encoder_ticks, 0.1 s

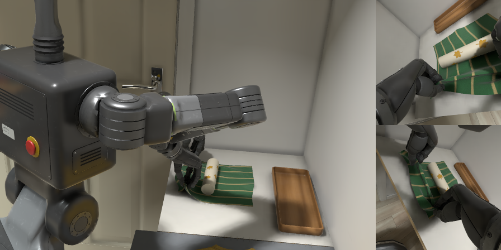R joints 87 18 -124 112 -140 83 -48, 409 -77 34, 0 0 -100, 93 -37 0, 0, tips 14 38 125, 21 50 125, 4 49 126, -13 47 122, -28 49 109. L joints 42 11 -44 78 36 -65 -2, 548 10 35, 0 0 -100, -75 66 -1, 0, tips 16 -37 125, 22 -51 126, 4 -49 126, -12 -47 122, -28 -49 109. Torso joints 321. Base. Camera -547 -852 818, 70 57 -43, 65 -76 5
3042,2253,639,3322,460,2988,1506,0,14,38,125,21,50,125,4,49,126,-13,47,122,-28,49,109,2525,2172,1552,2932,2453,1314,2024,0,16,-37,125,22,-51,126,4,-49,126,-12,-47,122,-28,-49,109,321,0,0,2048

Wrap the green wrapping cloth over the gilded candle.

3062,2267,646,3337,474,2988,1494,0,16,51,120,20,42,122,4,44,124,-13,47,122,-28,49,109,2541,2163,1553,2930,2454,1297,2030,0,16,-51,121,20,-41,122,4,-45,123,-12,-46,122,-28,-50,109,321,0,0,2048
